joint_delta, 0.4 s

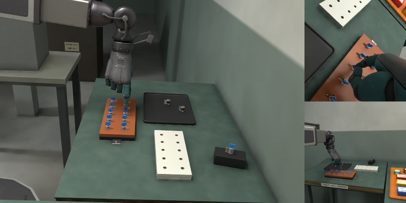R joints 10 83 109 -14 -87 95, 621 -124 75, 4 39 -92, -24 -89 -38, 0, tips 33 78 94, 29 110 116, 5 29 74, -8 26 68, -19 28 64. Torso joints 679. Base. Camera 449 -970 495, 27 84 -46, 96 -28 7

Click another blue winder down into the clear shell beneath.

R497488502499511507500t500500499i500499501m500500501r500500500l501500500 B500500500
